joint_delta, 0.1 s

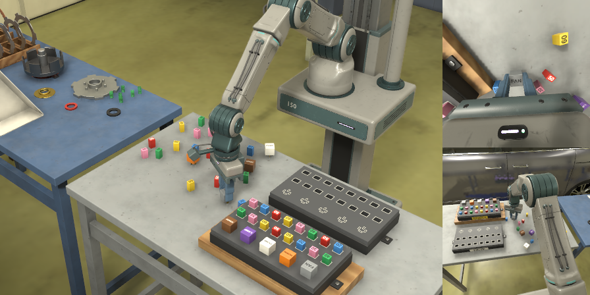R joints -5 50 0 80 0 50 33, 665 52 30, 0 0 -100, -48 -88 0, 26. Torso joints 426. Camera 1736 888 1107, -64 -51 -57, -62 78 0

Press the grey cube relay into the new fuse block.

R500501500500500500500474
